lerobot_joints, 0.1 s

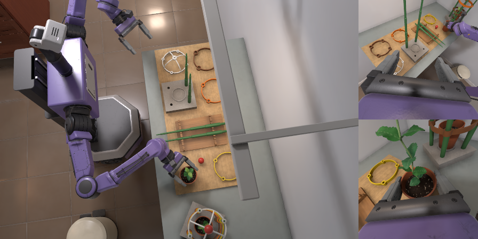R joints 134 89 47 117 3 92 54, 540 -538 82, 61 -64 -47, -73 -69 0, 80. L joints 149 54 79 121 102 62 8, 413 42 308, 52 -62 -59, -76 -65 0, 94. Torso joints 613. Base. Camera 498 -697 1477, 2 30 -95, 99 -14 -2
{"right_j1.pos": 134.3, "right_j2.pos": 88.6, "right_j3.pos": 47.3, "right_j4.pos": 117.0, "right_j5.pos": 3.2, "right_j6.pos": 91.9, "right_j7.pos": 54.3, "right_grip.pos": 85, "left_j1.pos": 148.9, "left_j2.pos": 54.2, "left_j3.pos": 78.9, "left_j4.pos": 121.3, "left_j5.pos": 101.7, "left_j6.pos": 62.2, "left_j7.pos": 7.7, "left_grip.pos": 100, "t1.pos": 612.6, "forward.pos": 0.0, "left.pos": 0.0, "turn_left.pos": 0.0}

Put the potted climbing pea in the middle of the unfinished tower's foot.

{"right_j1.pos": 137.2, "right_j2.pos": 87.8, "right_j3.pos": 49.8, "right_j4.pos": 116.5, "right_j5.pos": 5.6, "right_j6.pos": 95.0, "right_j7.pos": 49.1, "right_grip.pos": 82, "left_j1.pos": 148.9, "left_j2.pos": 54.2, "left_j3.pos": 78.9, "left_j4.pos": 121.3, "left_j5.pos": 101.7, "left_j6.pos": 62.2, "left_j7.pos": 7.7, "left_grip.pos": 100, "t1.pos": 612.7, "forward.pos": -0.1, "left.pos": 0.0, "turn_left.pos": 0.0}
